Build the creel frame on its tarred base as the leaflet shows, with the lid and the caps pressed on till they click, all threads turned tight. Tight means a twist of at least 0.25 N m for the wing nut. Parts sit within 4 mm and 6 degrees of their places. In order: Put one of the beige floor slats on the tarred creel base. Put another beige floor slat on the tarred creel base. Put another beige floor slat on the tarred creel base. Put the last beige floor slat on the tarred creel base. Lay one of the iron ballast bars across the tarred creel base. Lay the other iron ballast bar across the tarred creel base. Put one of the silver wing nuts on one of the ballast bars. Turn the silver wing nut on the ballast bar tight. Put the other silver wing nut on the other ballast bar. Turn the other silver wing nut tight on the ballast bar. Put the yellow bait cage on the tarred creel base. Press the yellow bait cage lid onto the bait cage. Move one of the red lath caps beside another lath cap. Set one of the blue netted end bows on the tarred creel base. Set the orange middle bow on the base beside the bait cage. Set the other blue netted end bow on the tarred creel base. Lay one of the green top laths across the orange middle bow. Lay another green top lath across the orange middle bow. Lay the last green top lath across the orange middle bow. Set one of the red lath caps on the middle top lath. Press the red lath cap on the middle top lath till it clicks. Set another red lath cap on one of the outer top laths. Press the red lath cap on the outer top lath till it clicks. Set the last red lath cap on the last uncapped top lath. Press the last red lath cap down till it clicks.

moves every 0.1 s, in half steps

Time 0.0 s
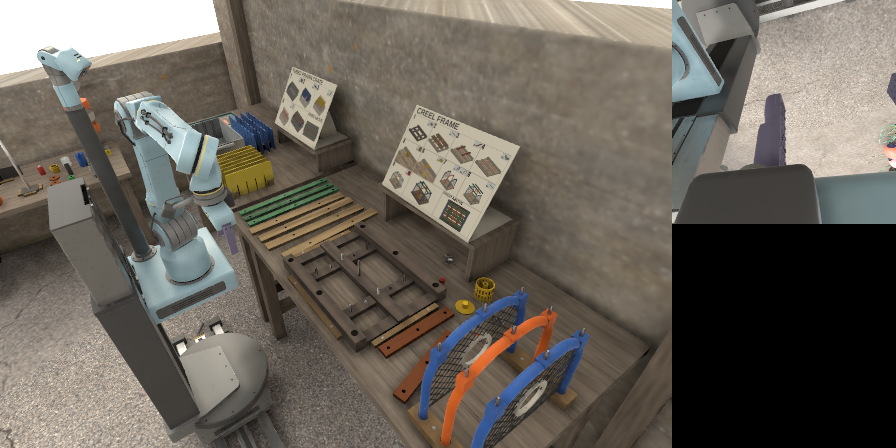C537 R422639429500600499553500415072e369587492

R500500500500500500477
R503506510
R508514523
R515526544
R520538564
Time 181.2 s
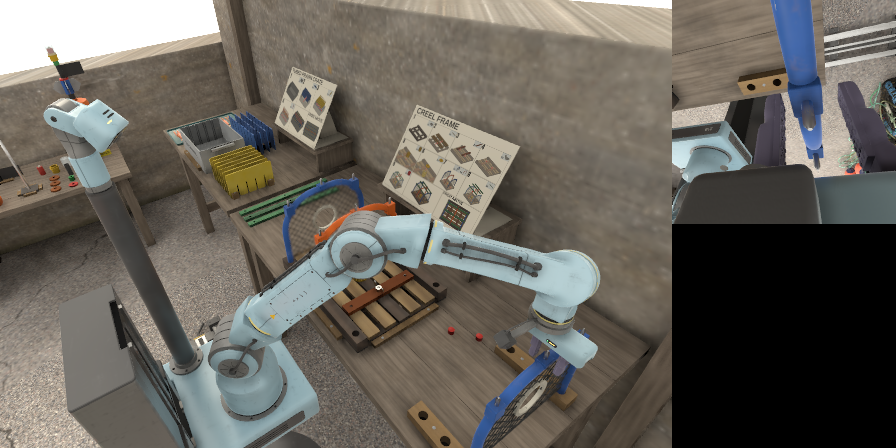C537 R579671362500600500554500416038e502614386

R503520495
R505508491
hold
R502498498
R502498500500500500462
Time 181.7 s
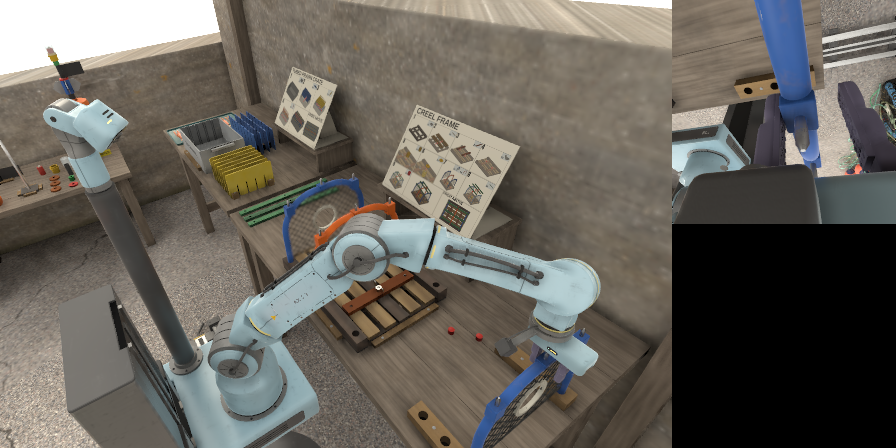C537 R580673361500600500554500416038e502615385

hold
hold
hold
hold
hold
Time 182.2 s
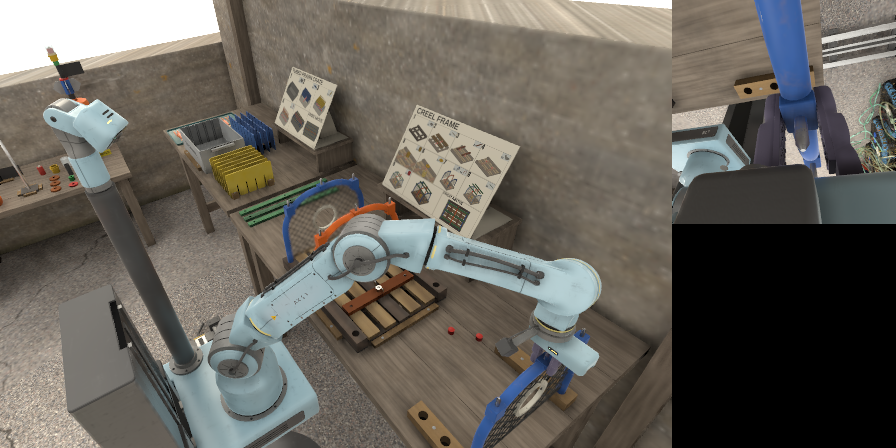C537 R580673360500600500554500416022e503615385

hold
hold
R500484500
R498462502
R495436507
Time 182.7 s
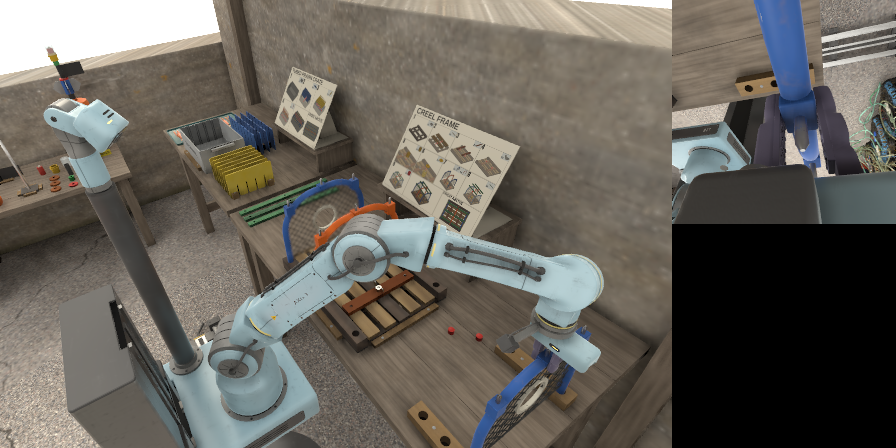C537 R580670361500600500553500415021e502615385

R489420518
R473434547
R455462574
R445482591
R443492592
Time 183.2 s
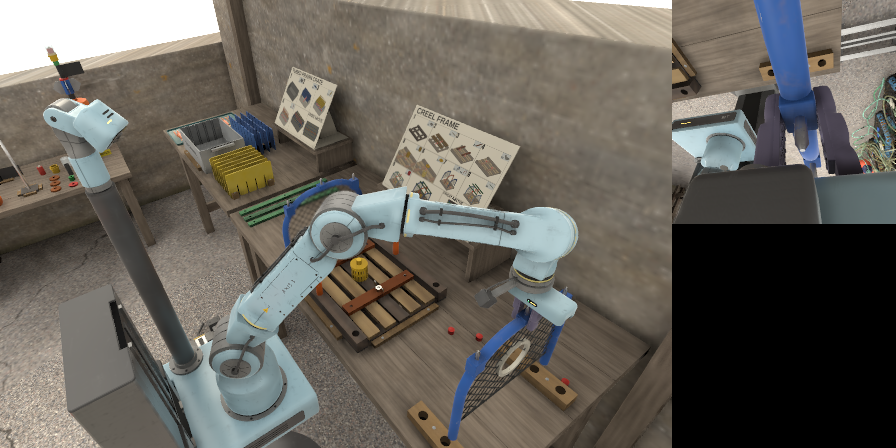C537 R571656375500600500553500415021e491605392

R443498590
R443498590500500502500
R443496592
R445494591
R445492589500498500500
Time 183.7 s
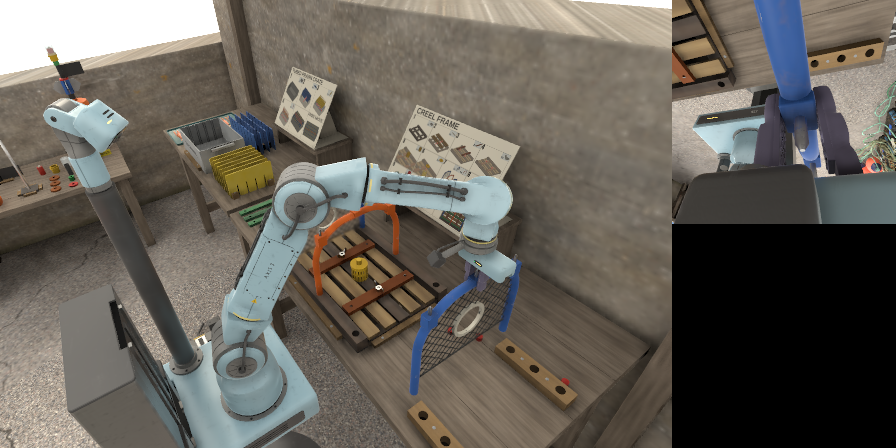C537 R557656398500600500553500415021e475596401

R445490587
R443488590
R443486590
R445486589
R445486589
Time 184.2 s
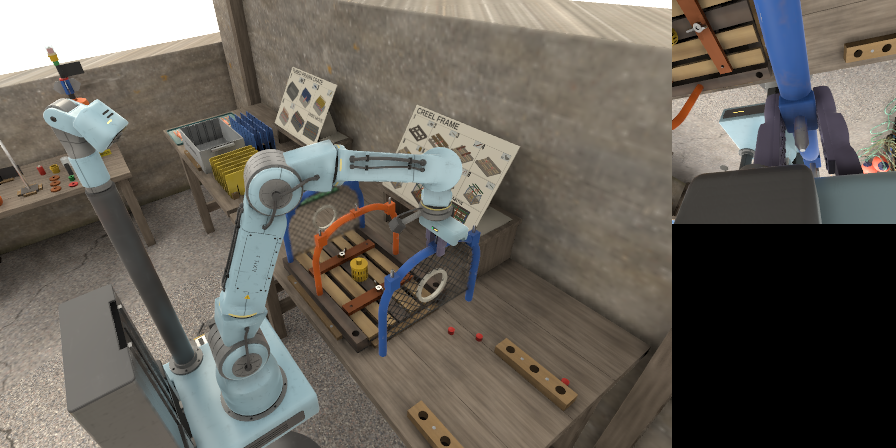C537 R540653426500600500554500416021e462591406

R443486590
R444492585
R453514576500498502500
R463536560
R481540533
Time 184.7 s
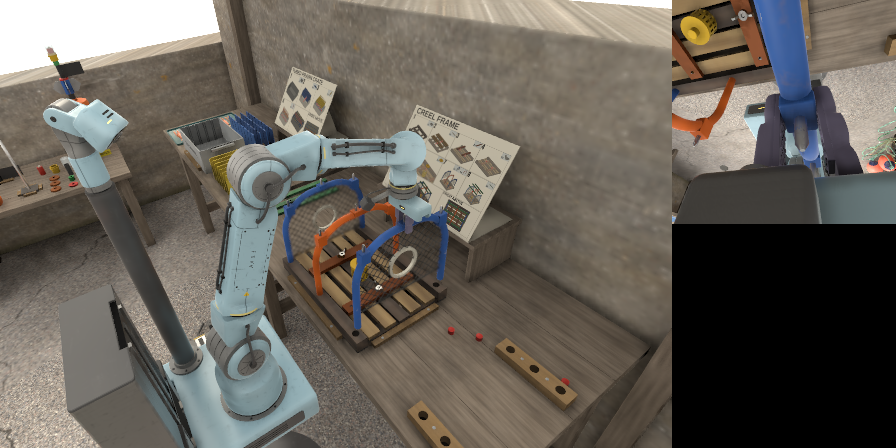C537 R527655447499600500554501416021e456590410

R493534509
R500518500
hold
R500498500
hold
R500500498
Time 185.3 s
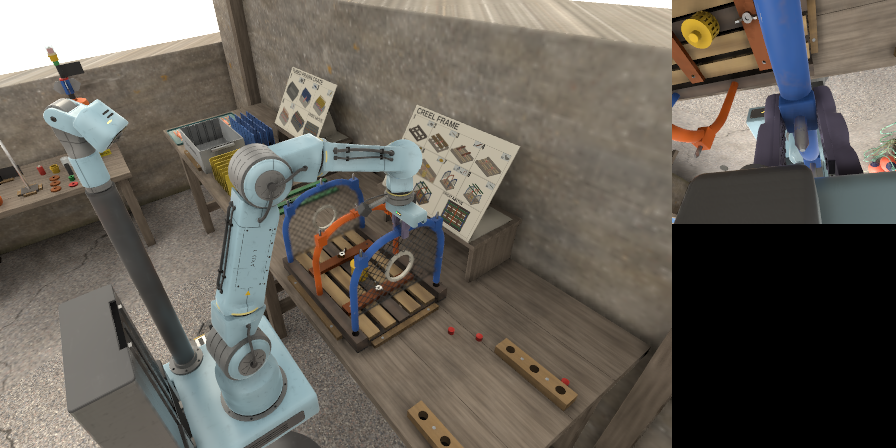C537 R526660449499600500555501416021e457590411

R497506496500500498500
R495514495499500496500
R497518496
R500520498
R500530500
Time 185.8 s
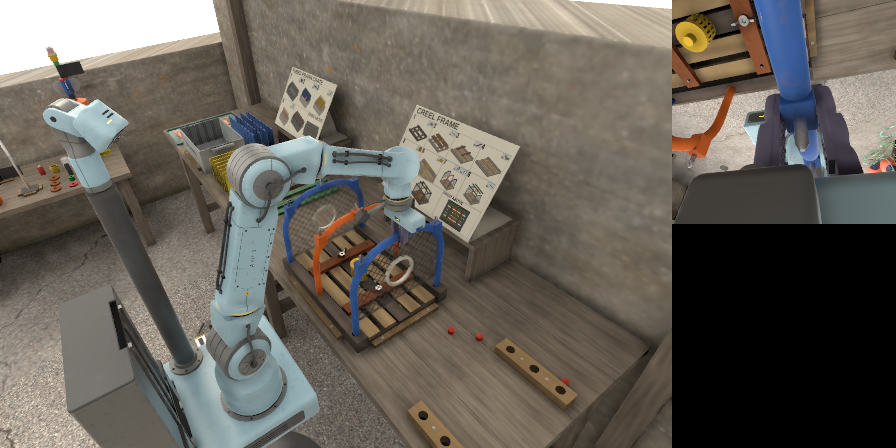C537 R525664448501600500554500416021e456590411

R500536500
R500536500
R502530498
R500518498
R500506500
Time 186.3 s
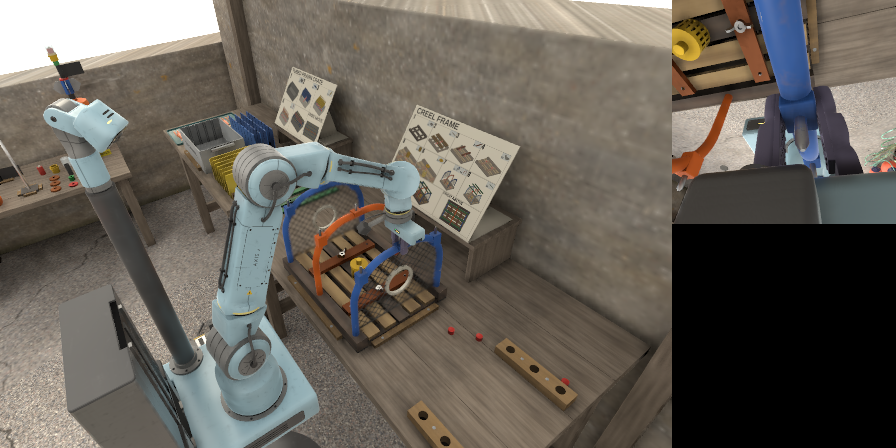C537 R526672448501600501555500416021e458591412

hold
hold
R500502500500500500517
R500502502
R497500505
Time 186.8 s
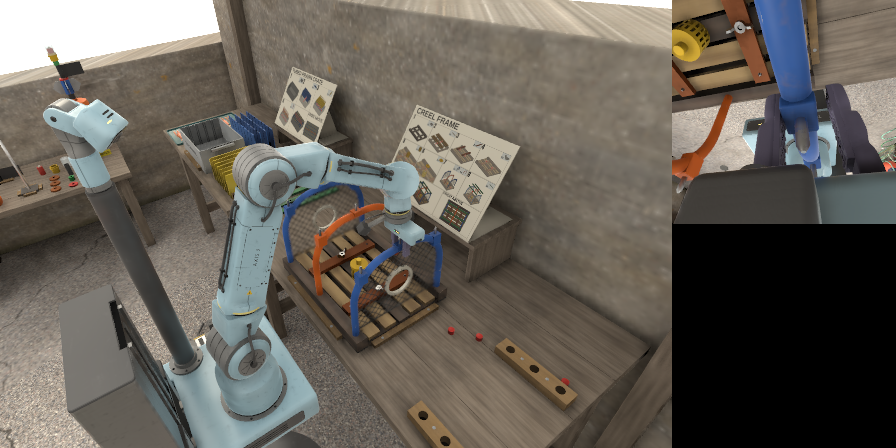C537 R525672448501600501554500416030e458591412

R495500507
hold
hold
hold
hold
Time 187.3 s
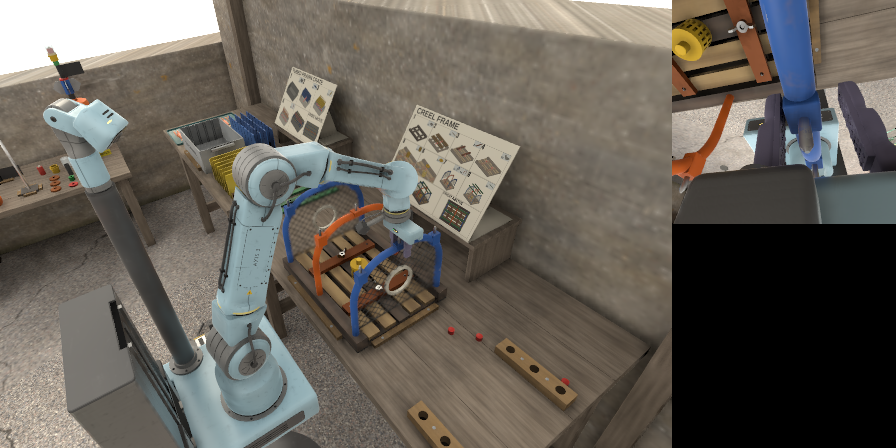C537 R525672449501600500555500416038e458591412

hold
R500480500
R500460500
R498438500
R498428500500500500495
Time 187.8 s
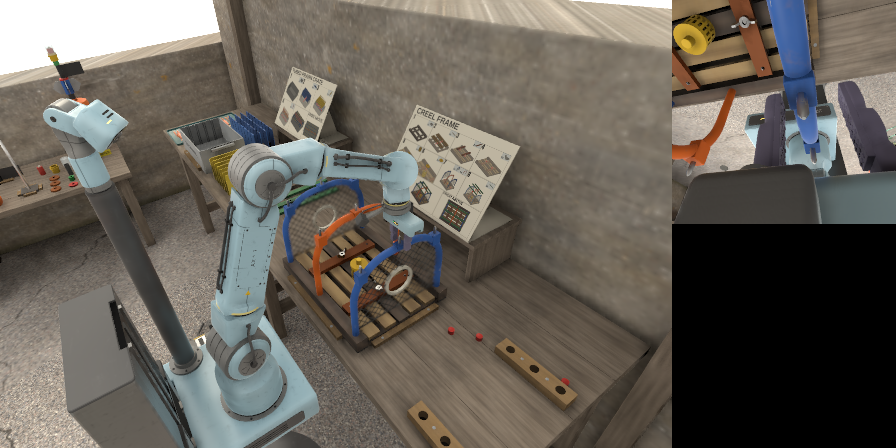C537 R525665449501600500554500416038e456590411

R500434500
R500456500
R500480502
R500494500
hold
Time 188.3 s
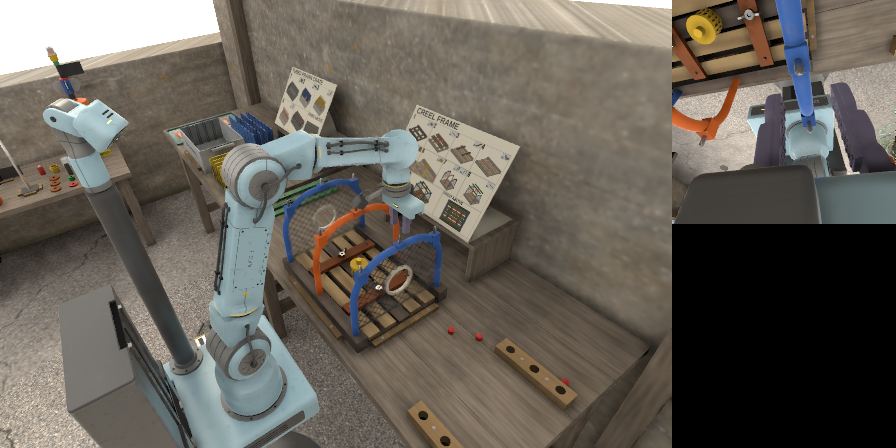C537 R525654449501600500555500416033e454589409

hold
hold
hold
B500503500
B500510500
B500521500
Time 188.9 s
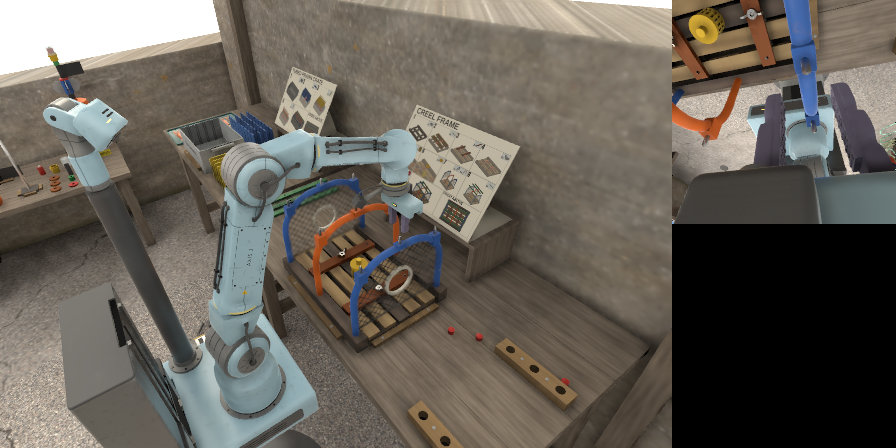C537 R523654451501600501555500416033e454589411

B500533500
B499543500
B499551500
B500556500
B500560500
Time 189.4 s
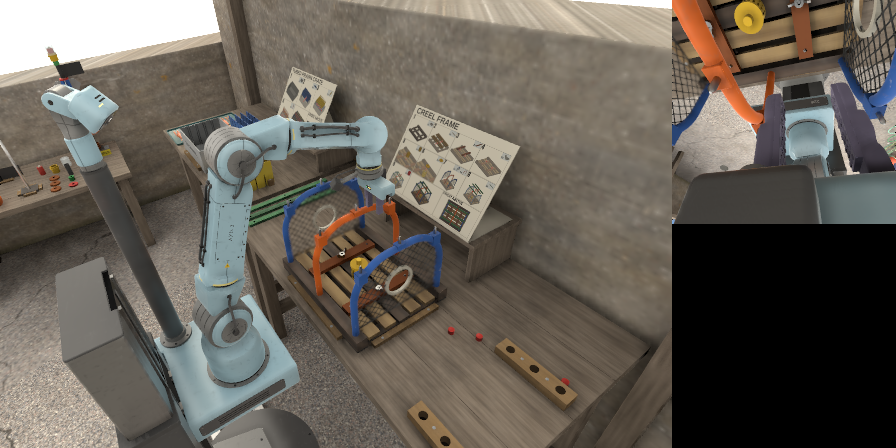C537 R509654474501600500555500416033e440589431

B500562500
B500562500
B500559500
B500556500
B499549500
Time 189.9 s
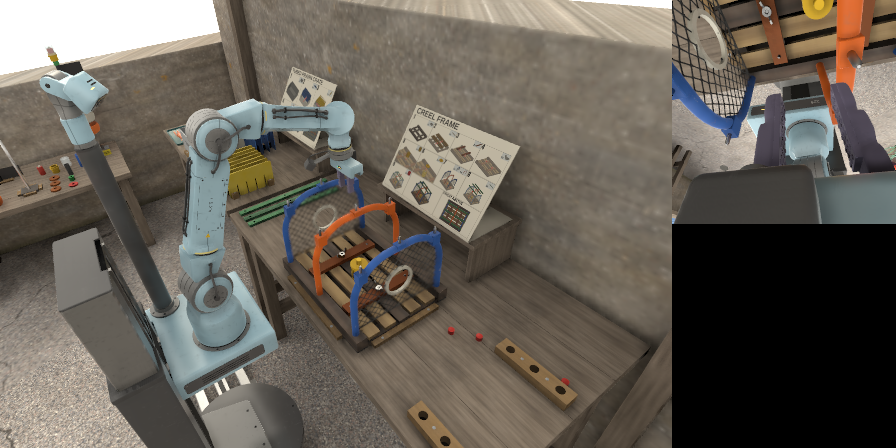C537 R491654502501600500555500416033e422589459

B499540500
B500531500
B500521500
B500509500
hold
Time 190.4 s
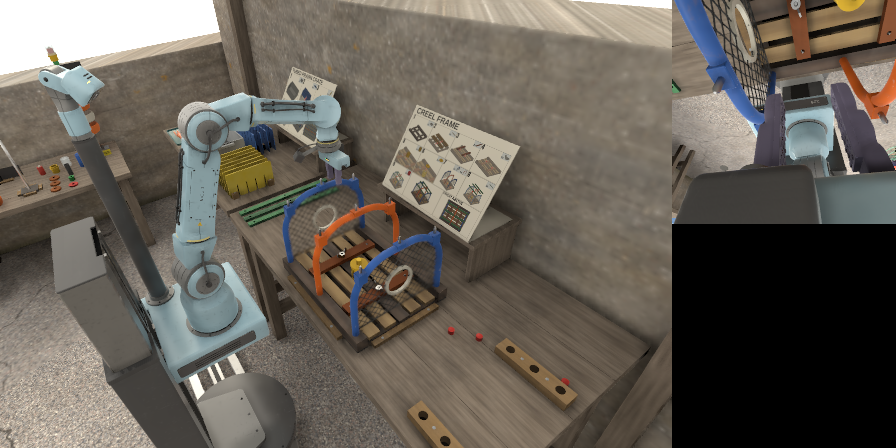C537 R484654512501600500555500416033e414589472

hold
hold
hold
R494498515
R485496533
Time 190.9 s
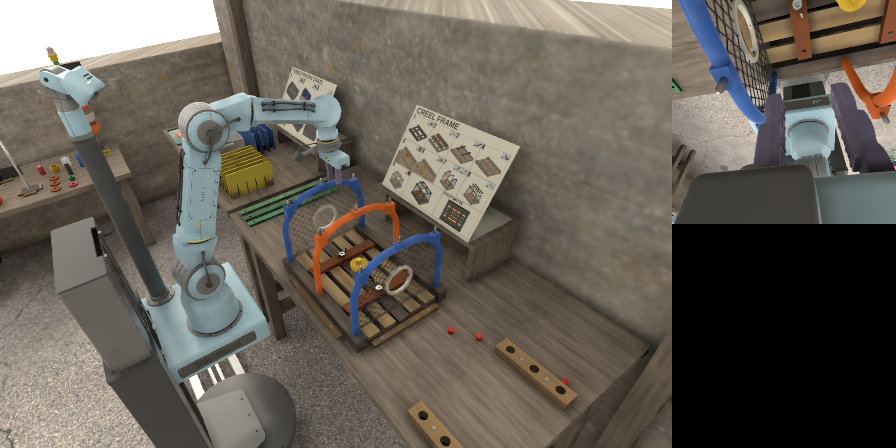C537 R484654513501600500554500416033e414589472

R474498557
R467500574
R463506587
R460512593
R458522594
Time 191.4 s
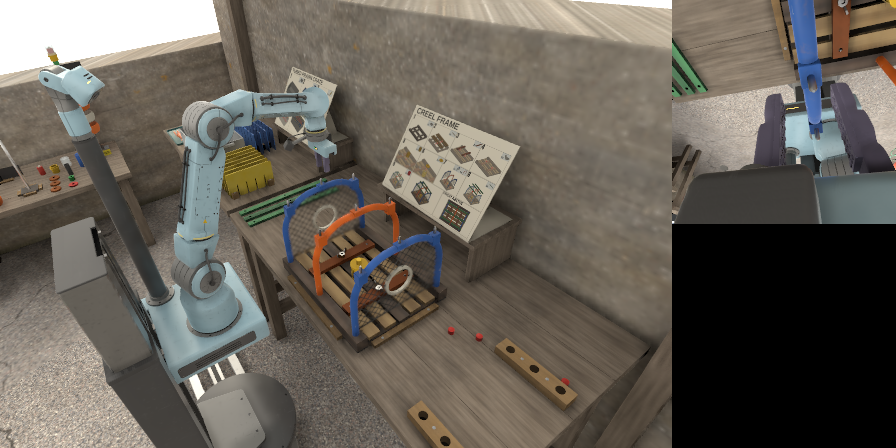C537 R474655536501600500555500416033e415591479

R459530591
R461536589
R463540587
R462544585
R462550585500500502500
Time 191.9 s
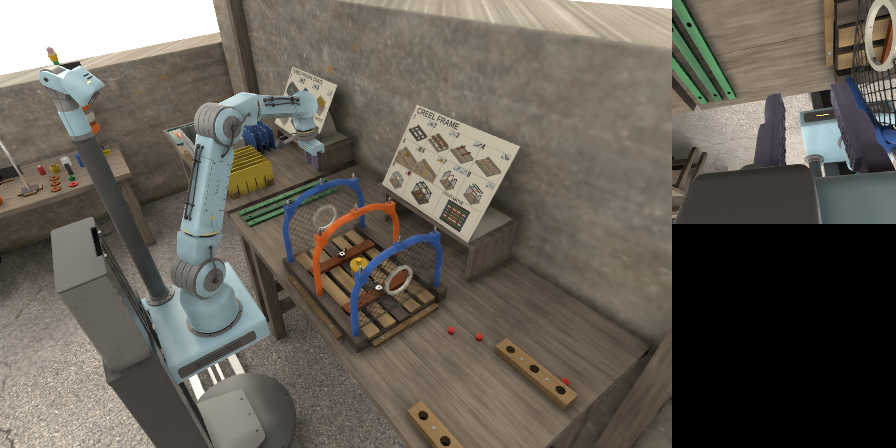C537 R464666560501600500555500416033e416597494

R464554580
R465558578
R467560576
R469566574500502500500
R470568569
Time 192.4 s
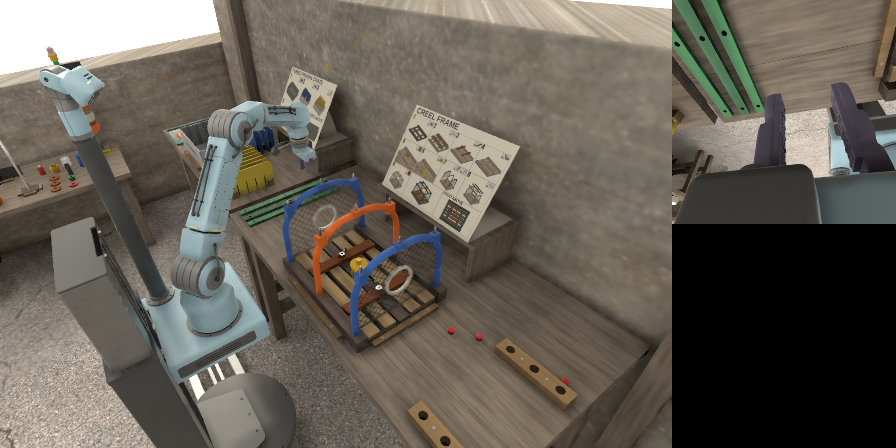C537 R455683581500600500554500416033e418608511

R470572569
R472572565
R473576561
R475580559
R476584554
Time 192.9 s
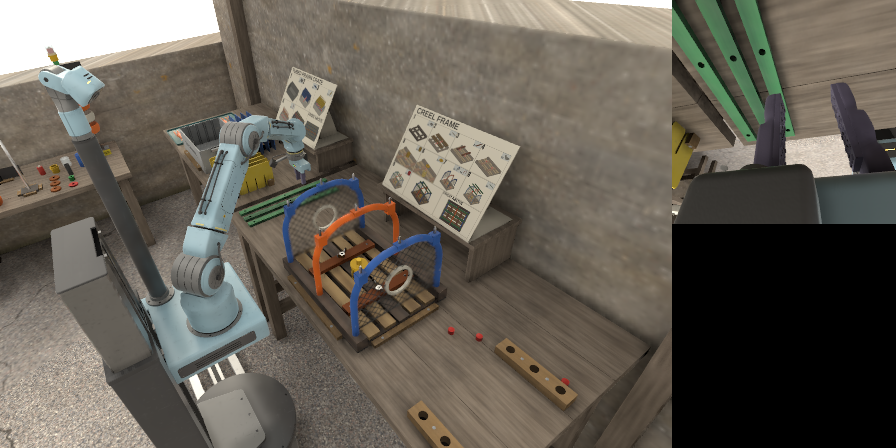C537 R448702597500600500554500416033e418623527

R477588550
R480588543
R485588535
R490582524
R496562513
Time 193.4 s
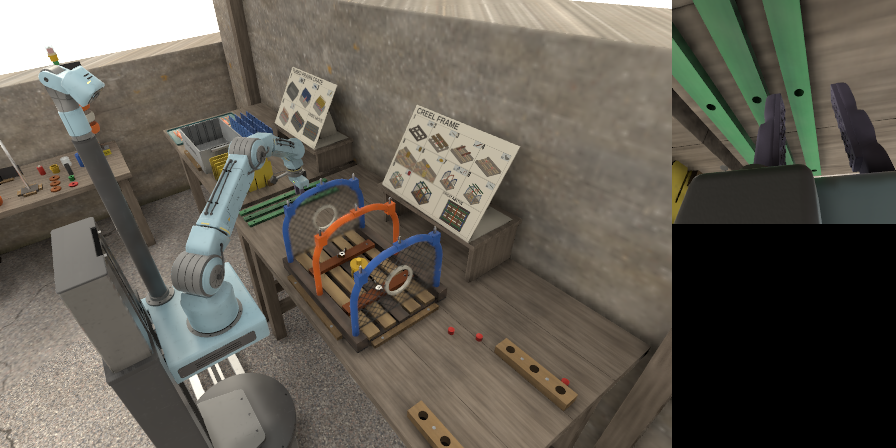C537 R443726608500600500554500416033e418641539

R499540504
R500518500
hold
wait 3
R500500498
R502500498
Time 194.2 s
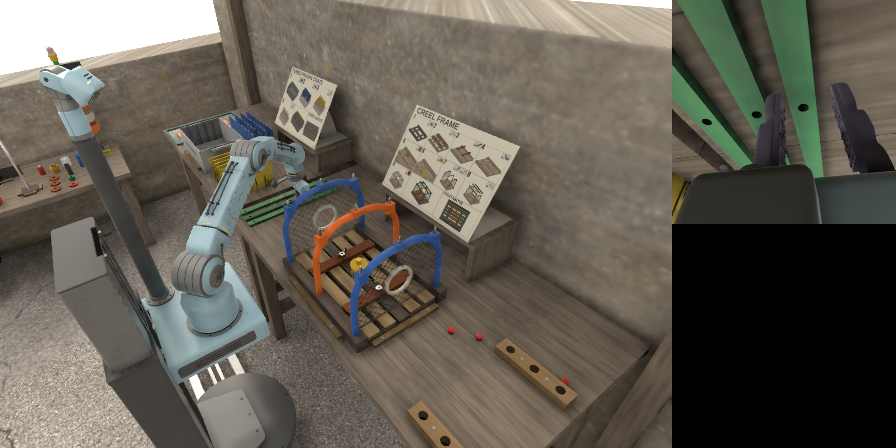C537 R443732609500600500554500416033e418644540

hold
hold
hold
R499514504498500502500
R497526507
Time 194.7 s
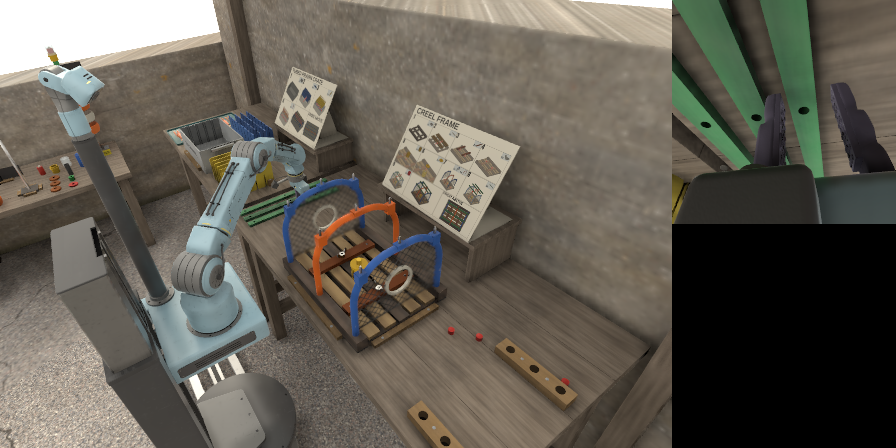C537 R443733609500600500554500416033e418645541

R499530506
R500524502
R502516498
R503506493
hold
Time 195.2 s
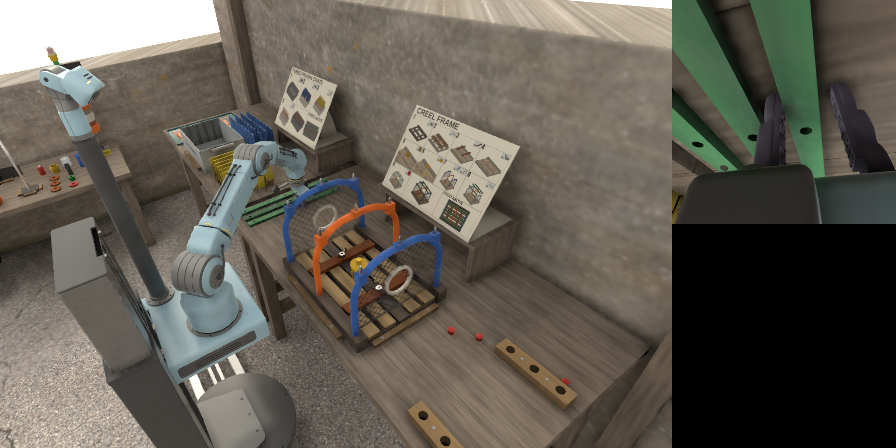C537 R443738609499600500554500416033e419648542

R502498500
hold
R500500500500500500467
hold
hold
hold
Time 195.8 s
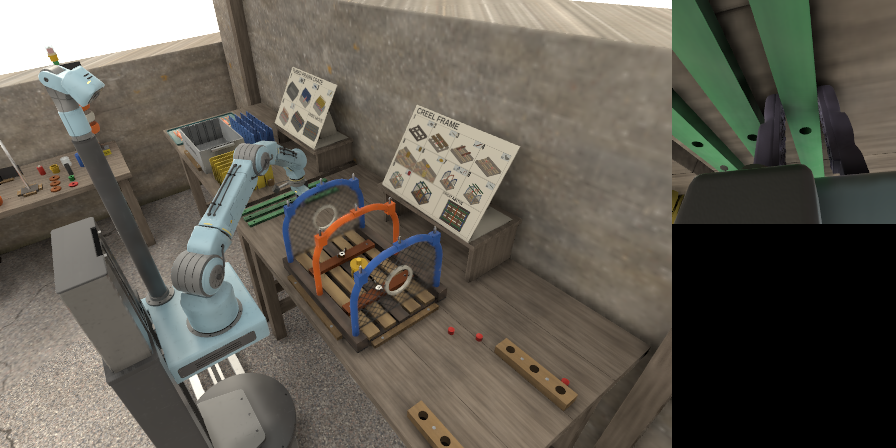C537 R443738609499600500554500416024e419648542

hold
hold
hold
hold
R500482500
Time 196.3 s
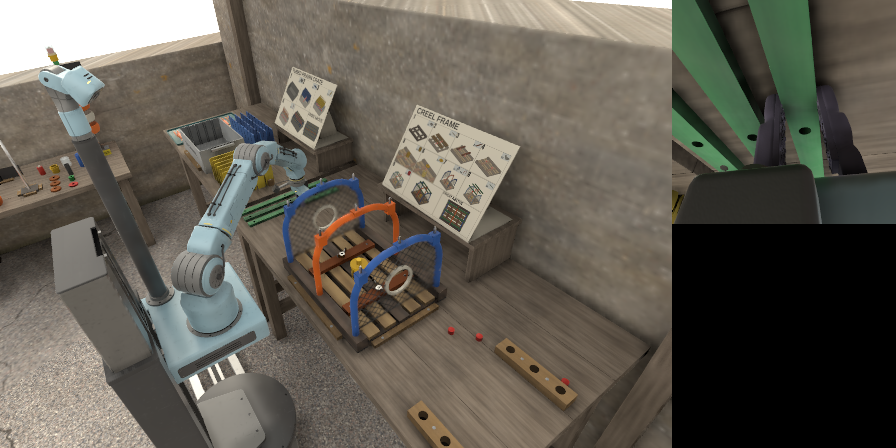C537 R443738609499600500554500416023e419648542

R502462498
R505436493500498500500
R512416486500494500500
R517406477500488500500
R522402470500482500500
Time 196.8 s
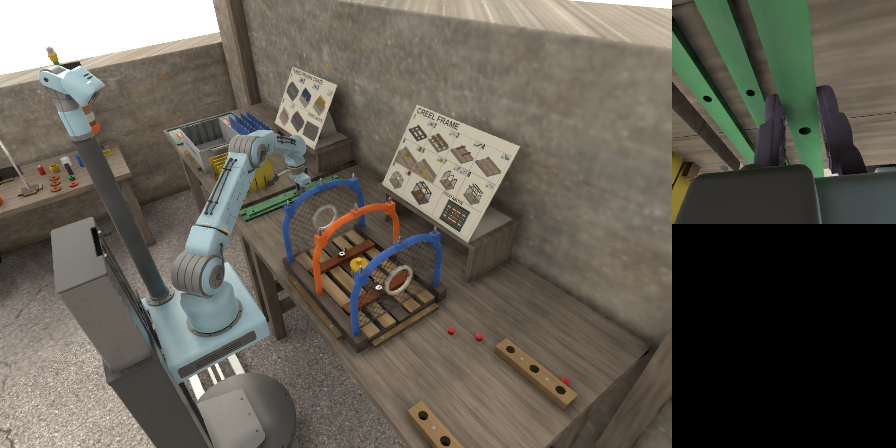C537 R445722607500600500557500418023e419636536

R527402465500474500500
R529404463500472500500
R530408461500472500500
R532408457500470500500
R535410454500470500500
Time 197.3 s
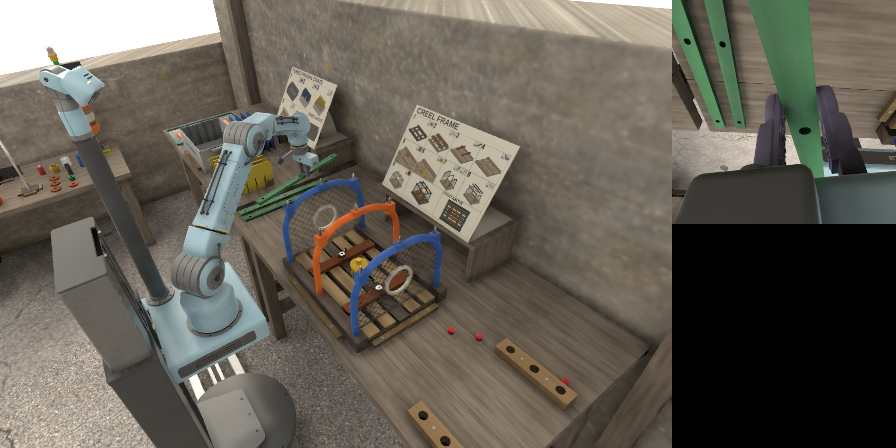C537 R453693595500600500577500437023e422621523

R535414452498472500500
R539414450498472500500
R541418449500470500500
R542420445502470500500
R544424443500472500500
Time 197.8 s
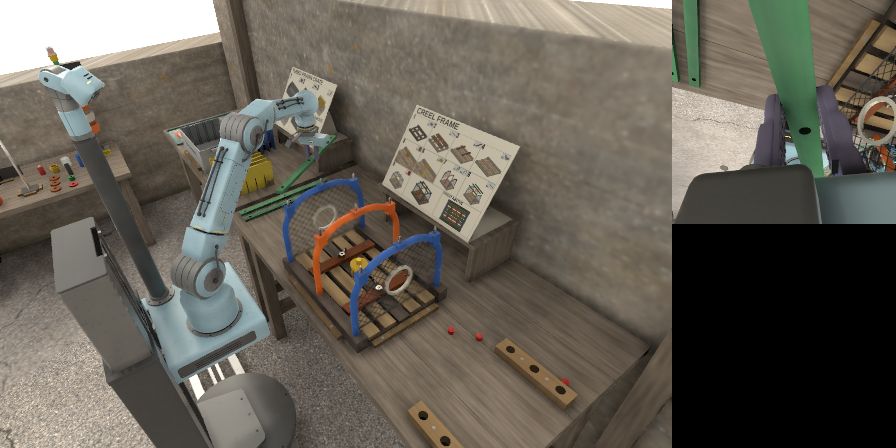C537 R464670581500600500592500461023e425610510

R545426440500472500500
R547432440500470500500
R550434434500470500500
R552438431500470500500
R556444429500470500500
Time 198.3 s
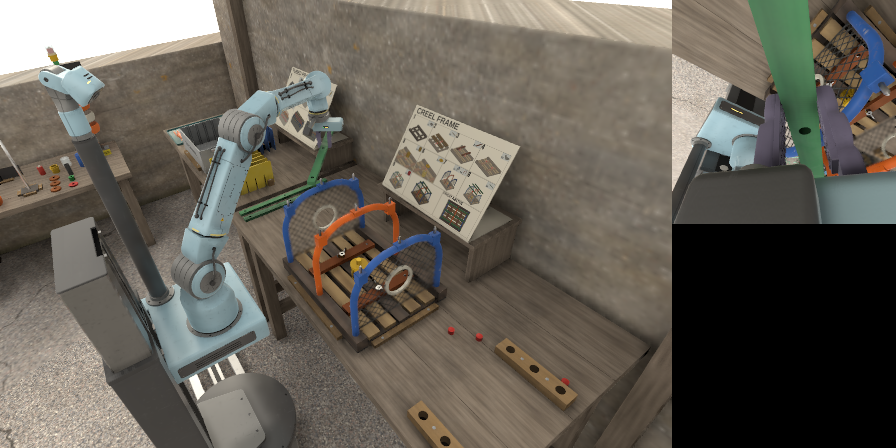C537 R476653565500600500599500485023e429604498

R557450426500470500500
R559458424500472500500
R561464420500472500500
R562476418500472500500
R564486417500470500500
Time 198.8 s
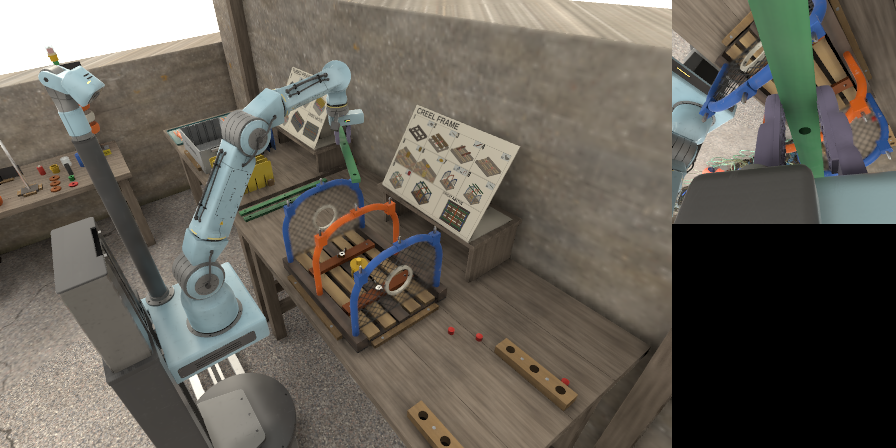C537 R492641544500600500599500513023e435602487

R562498420502470500500
R562508420502472498500
R562520420500472498500
R563534422498470500500
R556550429500474500500
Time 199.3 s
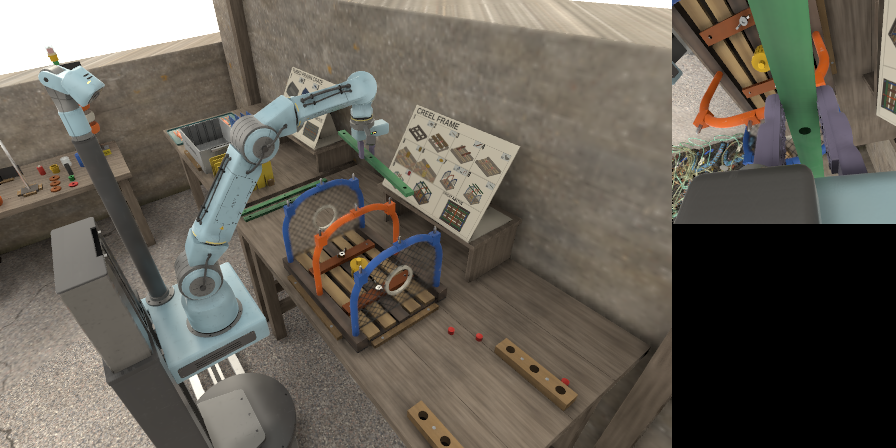C537 R511644519500600500590500543023e442603477

R550562434500478500500
R539570450500484500500
R529574465500490498500
R513560482
R503538493
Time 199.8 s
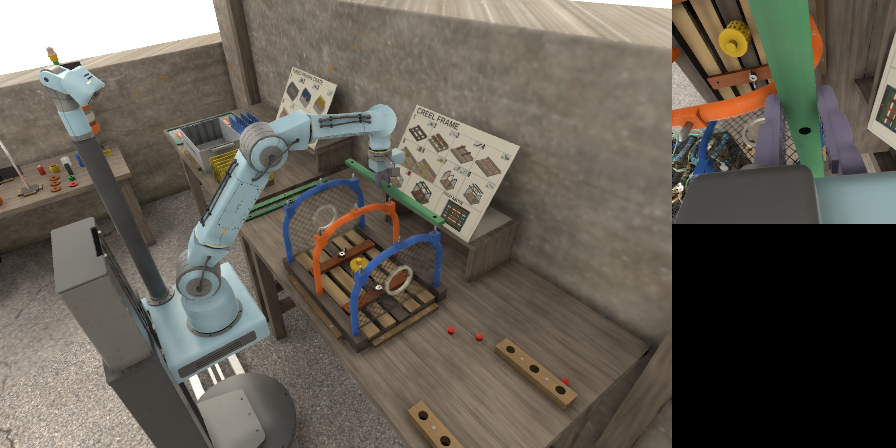C537 R520663507500600500584500554023e447605471

R500518502
R500506502
hold
hold
R502504500498498500500
R502508502496498499500
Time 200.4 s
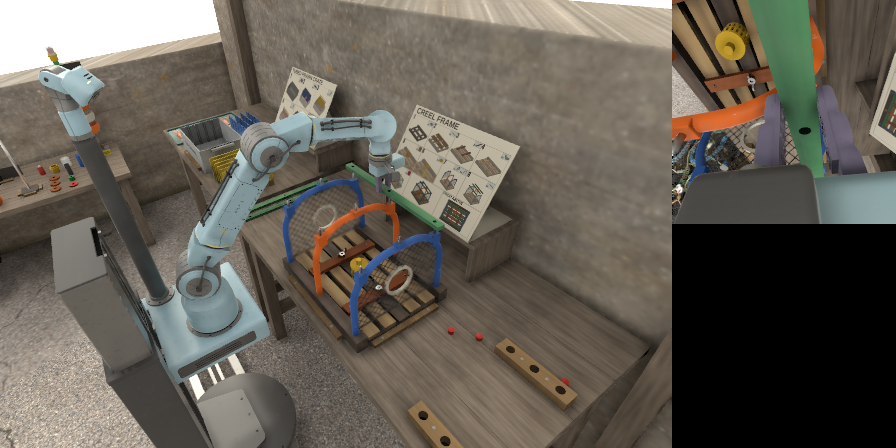C537 R520665507500600499584500555023e448605471

R503514504
R500518502
R500522498
R500524498
R500522500
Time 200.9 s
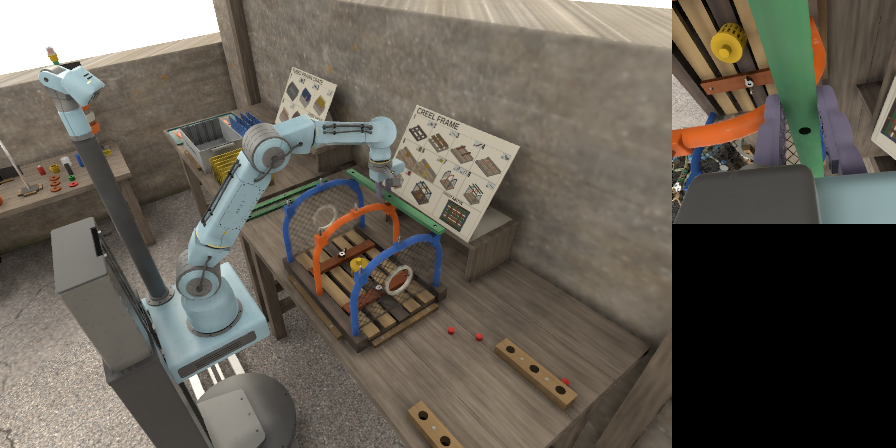C537 R521671507501600498584500555023e449606472

R500520500
R500512500
hold
hold
R500500500500500500510
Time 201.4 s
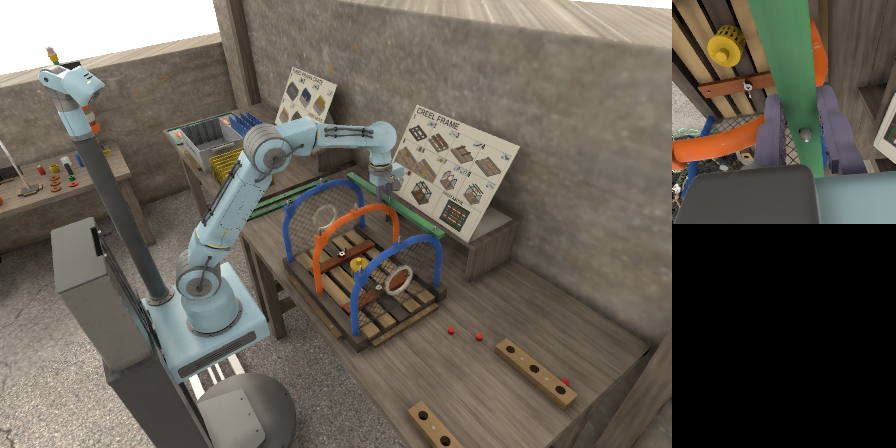C537 R521674507501600498584500555023e449606472

R500500500500500500509
hold
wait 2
R498500500
R498500498
hold
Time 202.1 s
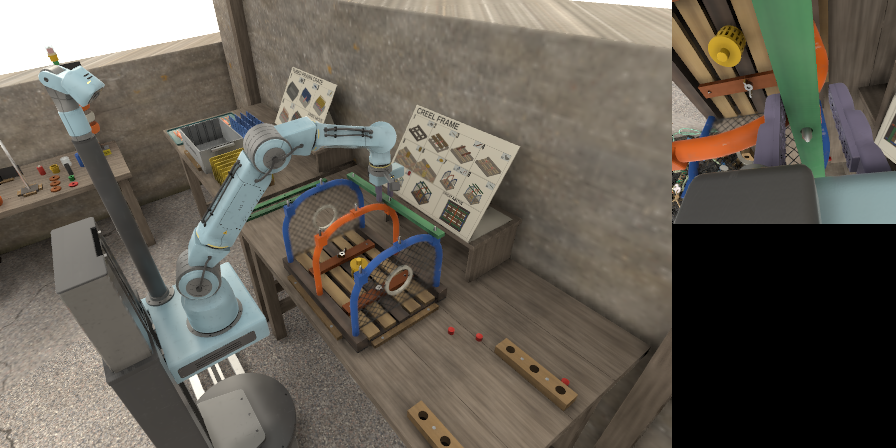C537 R521674507501600498584500555032e449606472

hold
hold
R500484500
R499464504
R497444519500502500500
